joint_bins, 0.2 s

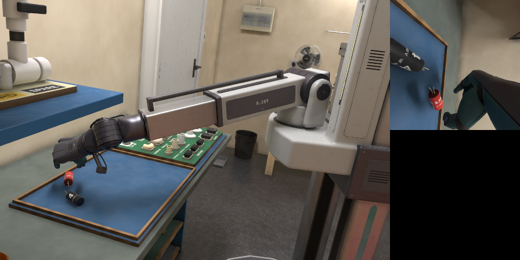R joints -27 77 195 -56 -51 19, 783 215 877, 23 -67 -70, 94 33 0, 27, tips 15 16 122, 16 79 123, 6 36 87, -8 31 78, -18 33 70. Torso joints 678. Base. Camera 383 1162 1337, 2 -95 -30, -99 -5 11

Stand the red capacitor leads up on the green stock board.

128 127 129 127 129 130 74 128 128 128 128 128 128 128 128 128 128 128 128 128 128 128 128 128 128 128
